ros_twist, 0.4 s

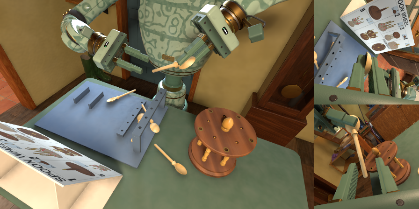R 448 22 321, -2 99 -16, 88 -5 -46, 31. L 458 143 366, 53 -50 -69, 29 -65 70, 8. Camera 833 224 581, -68 -25 -69, -41 91 6

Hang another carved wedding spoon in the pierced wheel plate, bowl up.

right_twist: {linear: {x: -0.013, y: -0.034, z: -0.087}, angular: {x: -0.48, y: 0.33, z: -0.39}}
right_gripper: {position: 0.031}
left_twist: {linear: {x: 0.002, y: 0.122, z: 0.008}, angular: {x: 0.43, y: -0.20, z: -0.11}}
left_gripper: {position: 0.000}
